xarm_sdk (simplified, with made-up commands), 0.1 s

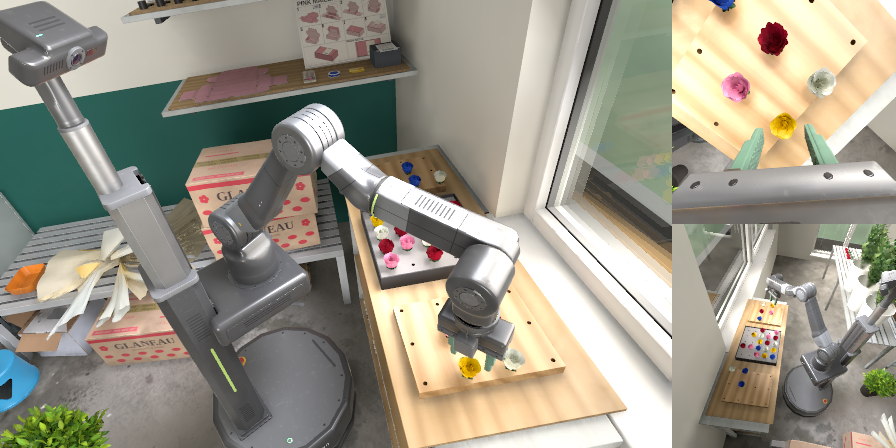R 216 -641 106, 12 3 -99, 26 -96 0, 53. Base. Camera -156 -852 751, 41 67 -62, 79 -60 -12
arm.set_servo_cartesian([216.2, -640.6, 106.3, 179.8, -6.8, 15.3])
arm.set_gripper_position(406)
base.move(0.0, 0.0, 0.0)

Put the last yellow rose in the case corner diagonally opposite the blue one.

arm.set_servo_cartesian([215.9, -640.3, 78.9, 179.8, -6.7, 15.2])
arm.set_gripper_position(375)
base.move(0.0, 0.1, 0.0)
